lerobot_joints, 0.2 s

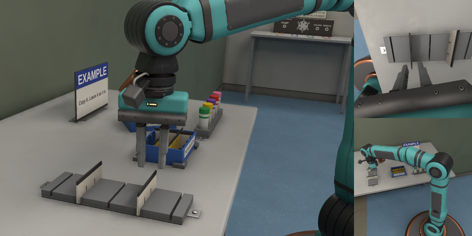R joints -34 2 101 0 76 124, 571 341 72, 0 0 -100, 100 -1 0, 24. Camera 492 958 342, 6 -95 -29, -100 -8 6
{"j1.pos": -33.8, "j2.pos": 2.1, "j3.pos": 101.4, "j4.pos": 0.0, "j5.pos": 76.5, "j6.pos": 124.3, "grip.pos": 22}

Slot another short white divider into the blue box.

{"j1.pos": -35.8, "j2.pos": 3.9, "j3.pos": 99.6, "j4.pos": 0.0, "j5.pos": 76.6, "j6.pos": 135.8, "grip.pos": 22}
